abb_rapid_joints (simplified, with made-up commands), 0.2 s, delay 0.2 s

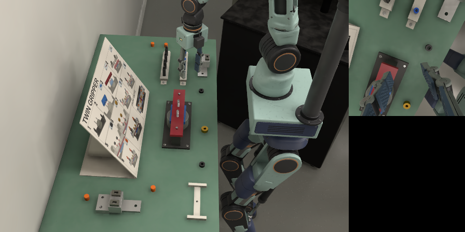R joints -13 5 -35 138 6 39 25, 313 -100 155, 0 2 -100, -79 -61 -2, 56. Torso joints 418. Base. Camera 306 1075 1144, 4 -69 -73, -100 -7 1
MoveAbsJ [-13.2,4.8,-34.9,137.9,6.5,38.7,25.5], v10, fine, tool0;
g_MoveTo 56.4;
Set_torso [417.8];
Set_base [0.0,0.0,0.0];

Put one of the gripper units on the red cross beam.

MoveAbsJ [-1.2,8.8,-37.3,135.1,9.3,38.7,-7.7], v300, fine, tool0;
